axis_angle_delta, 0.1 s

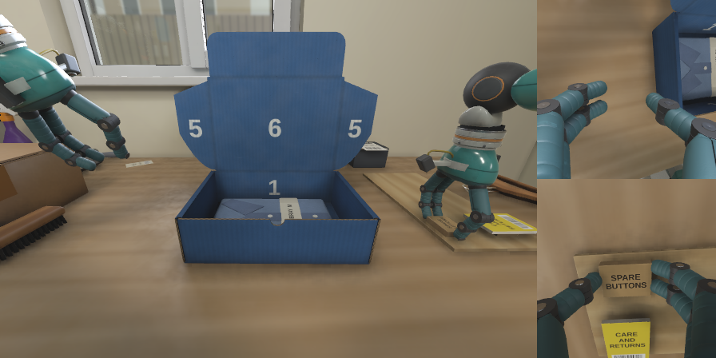R 543 -343 776, 0 0 -100, 100 1 0, 50, tips 0 -34 145, 12 33 146, -12 33 146. L 524 263 914, 35 -29 -89, -15 -96 25, 41, tips 0 29 146, 12 -28 146, -12 -28 147. Base. Head 0 22. Camera 196 0 1005, 93 0 -38, 0 -100 0

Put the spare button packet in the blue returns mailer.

right position: 0.0 0.0 0.8; gripper: 3.5; thumb: 0.0 1.1 -0.2; index: 0.0 -0.8 -0.2; middle: 0.0 -0.9 -0.2
left position: 0.0 0.0 0.0; thumb: 0.0 0.0 0.0; index: 0.0 0.0 0.0; middle: 0.0 0.0 0.0
base: 0.0 0.0 0.0
